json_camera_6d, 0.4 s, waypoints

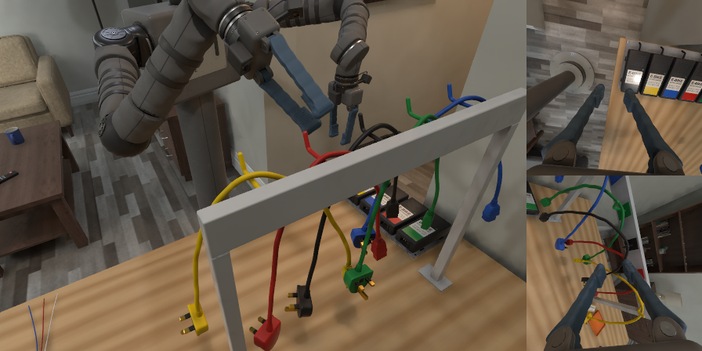R 73 -88 457, 61 78 -15, 16 -31 -94, 35. L 236 -123 974, 4 80 60, 47 51 -72, 40. Camera 659, -5 -79 -60
{"right": {"position": [0.073, -0.088, 0.457], "rotation": [0.775, -0.549, 0.312, 0.159, -0.309, -0.938], "gripper": 0.035}, "left": {"position": [0.236, -0.123, 0.974], "rotation": [0.879, -0.317, 0.355, 0.474, 0.513, -0.716], "gripper": 0.040}}

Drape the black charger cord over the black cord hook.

{"right": {"position": [0.004, -0.124, 0.487], "rotation": [0.848, -0.469, 0.246, 0.109, -0.300, -0.948], "gripper": 0.110}, "left": {"position": [0.236, -0.122, 0.975], "rotation": [0.880, -0.315, 0.355, 0.472, 0.509, -0.720], "gripper": 0.040}}
